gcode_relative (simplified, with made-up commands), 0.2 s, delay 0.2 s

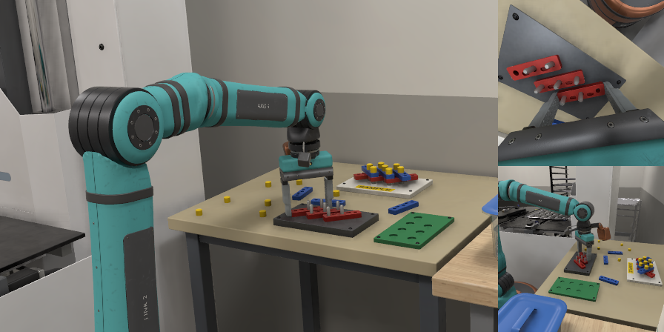R 631 128 30, 0 0 -100, -84 55 0, 82. Camera -495 -1001 549, 63 74 -25, 74 -66 -8

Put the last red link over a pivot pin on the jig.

G91 G1 X0.3 Y-0.2 Z1.2 A0.0 B0.0 C0.0 S96.5
